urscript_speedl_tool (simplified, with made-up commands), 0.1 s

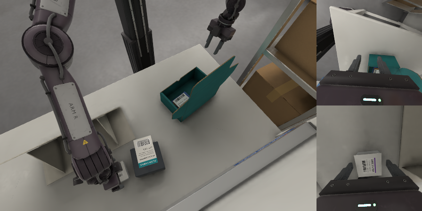R -211 696 38, 0 100 0, -43 0 90, 101. L 231 594 599, -24 95 -20, 63 0 -78, 49. Base. Camera 734, -5 90 44, 100 6 0

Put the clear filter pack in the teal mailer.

right: speedl(in_tool([-0.002, 0.003, 0.029, 0.00, 0.00, 0.00]), a=5)
right: rq_move(44)
left: speedl(in_tool([0.000, 0.000, 0.000, 0.00, 0.00, 0.00]), a=5)
left: rq_move(142)
set_base([0.000, 0.000, 0.00])
